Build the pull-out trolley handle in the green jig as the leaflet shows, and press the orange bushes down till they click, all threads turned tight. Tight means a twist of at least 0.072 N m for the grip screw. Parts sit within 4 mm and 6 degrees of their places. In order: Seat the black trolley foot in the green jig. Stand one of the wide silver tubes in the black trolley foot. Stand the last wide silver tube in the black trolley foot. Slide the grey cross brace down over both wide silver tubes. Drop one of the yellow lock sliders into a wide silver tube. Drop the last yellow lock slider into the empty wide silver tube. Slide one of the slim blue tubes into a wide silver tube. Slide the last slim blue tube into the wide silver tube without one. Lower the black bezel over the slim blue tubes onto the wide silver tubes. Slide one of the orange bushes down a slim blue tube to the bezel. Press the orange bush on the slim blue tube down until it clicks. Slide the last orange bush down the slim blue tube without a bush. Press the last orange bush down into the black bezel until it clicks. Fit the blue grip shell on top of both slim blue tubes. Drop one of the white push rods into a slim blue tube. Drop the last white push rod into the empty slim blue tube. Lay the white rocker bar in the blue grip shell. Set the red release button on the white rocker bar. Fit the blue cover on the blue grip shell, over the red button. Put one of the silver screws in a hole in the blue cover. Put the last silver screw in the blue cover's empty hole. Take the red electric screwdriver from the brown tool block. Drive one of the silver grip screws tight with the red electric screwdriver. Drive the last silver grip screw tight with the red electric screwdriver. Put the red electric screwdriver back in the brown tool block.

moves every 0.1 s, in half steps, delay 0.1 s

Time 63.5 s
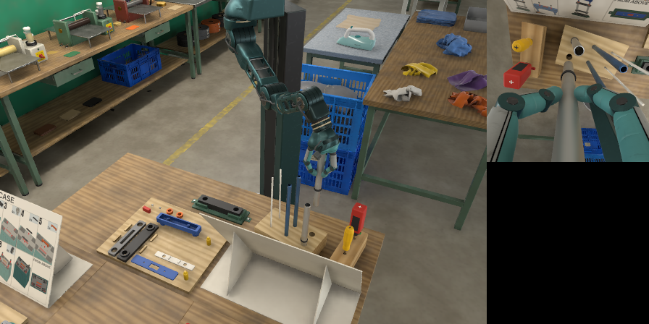C536 R555691510500600500438500579017t500484652i515509652m485508653e522662582

R420460457500516500500
R400502474500518500500
R395534497500518500500
R397556517500516500500
R405560528500514500500
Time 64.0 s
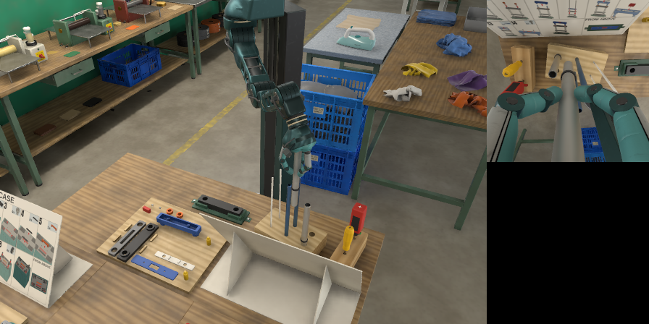C536 R533689504500600500450500587017t500484652i515509652m485508653e512658577

R412566541500514500500t500510496i488494493m513492493
R415566549500514502500t500511495i487493492m514491492
R420568558500514502500t500510496i488494493m513492493
R427566563502512500500i487493493m514491492
R434568570502512500500t500511495i486493492m515491491
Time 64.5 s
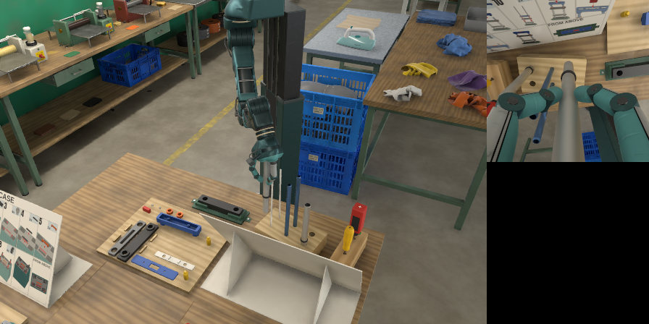C536 R511706516500600499461501592016t500484652i515509652m485508653e500682586

R438566574502510500500m515491492
R443564579502510502500
R450564585500510502500
R459564590500510502500t500510496i488493494m513492493
R464564589502508500500t500511495i486493493m515491492
